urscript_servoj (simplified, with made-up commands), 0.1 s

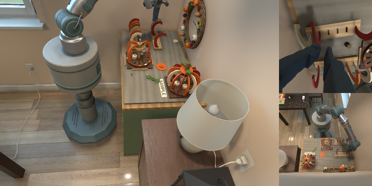R joints -32 50 70 1 62 -124, 599 364 1014, -4 -1 -100, -41 -91 2, 13. Torso joints 256. Base. Camera 321 -988 1755, 10 63 -77, 99 -8 6
servoj([-0.5636, 0.8641, 1.2232, 0.0190, 1.0865, -2.1591])
rq_move(218)
set_torso([0.256])
set_base([0.000, 0.000, 0.0000])

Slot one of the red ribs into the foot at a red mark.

servoj([-0.5796, 0.9015, 1.1710, 0.0206, 1.0966, -2.4842])
